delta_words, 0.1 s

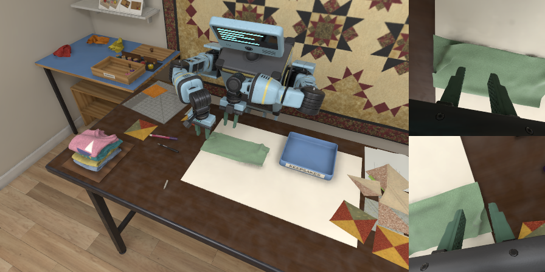R -16 808 893, 4 99 10, -87 -1 49, 36. L 111 806 961, -8 98 -16, 90 1 -43, 35. Base. Camera 900, -1 68 74, 100 1 0

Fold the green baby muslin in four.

R right 8 down 6 near 5 ccw 1 tipright 1 L left 23 down 6 away 14 cw 1 B500500500
